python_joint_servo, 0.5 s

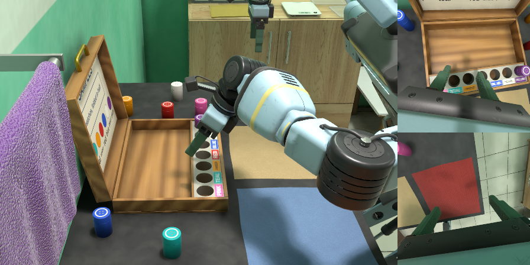R joints 22 118 22 118 118 -84 35, 412 -384 173, 0 0 -100, 0 -100 0, 110. L joints 129 35 -86 104 -108 76 -128, 607 107 118, 47 -17 -87, -33 -94 0, 59. Torso joints 288. Base. Camera 623 975 680, -2 -85 -53, -100 2 0
right.servo_j([0.391, 2.063, 0.381, 2.067, 2.059, -1.459, 0.616])
right.gripper.move(0.110)
left.servo_j([2.248, 0.607, -1.502, 1.810, -1.888, 1.326, -2.238])
left.gripper.move(0.059)
torso.move(0.288)
base.move(0.000, 0.000, 0.000)

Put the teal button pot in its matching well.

right.servo_j([0.384, 2.064, 0.379, 2.068, 2.055, -1.453, 0.617])
left.servo_j([2.233, 0.812, -1.510, 1.827, -1.876, 1.303, -2.305])
torso.move(0.291)
